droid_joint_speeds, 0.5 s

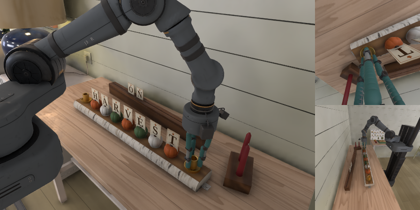R joints -30 74 53 92 -10 41 105, 493 -208 74, 0 1 -100, -34 94 0, 29. Torso joints 837. Base. Camera 22 -456 570, 66 57 -49, 67 -74 3

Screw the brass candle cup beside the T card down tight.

[-0.20, 0.21, 0.10, -0.20, -0.04, 0.13, 1.81, 0.69, 0.007, 0.000, 0.000, 0.000]
